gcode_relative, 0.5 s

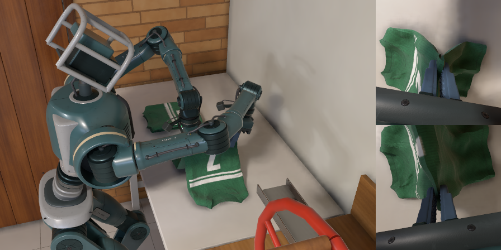R 503 -49 946, -30 -1 -95, -2 100 0, 8. L 346 -51 945, 0 1 -100, -1 100 1, 7. Base. Camera -5 -1207 1863, 24 80 -56, 96 -29 -1

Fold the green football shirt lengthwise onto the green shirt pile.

T1 G91 G1 X-6.2 Y0.0 Z59.8 A0.3 B0.1 C-5.8 S7.8
T2 G91 G1 X-5.8 Y14.5 Z60.1 A-0.4 B0.2 C-5.8 S4.2
